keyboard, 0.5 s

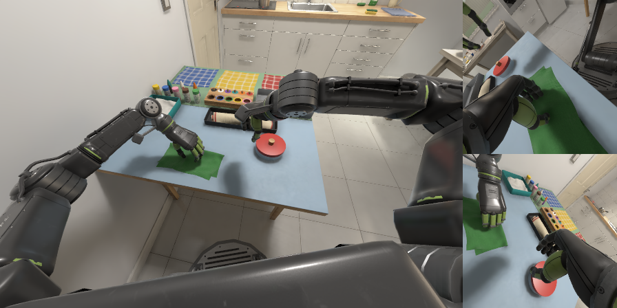R 60 349 356, -3 100 4, -41 -5 91, 38, tips 15 20 124, 21 74 126, 4 73 125, -12 74 121, -28 76 109. L -165 496 365, 1 100 -1, -96 1 28, 40, tips 15 -19 124, 21 -74 125, 4 -74 125, -12 -75 122, -28 -77 109. Base. Camera 518, 0 79 61, 100 0 0

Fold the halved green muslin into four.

L> a2
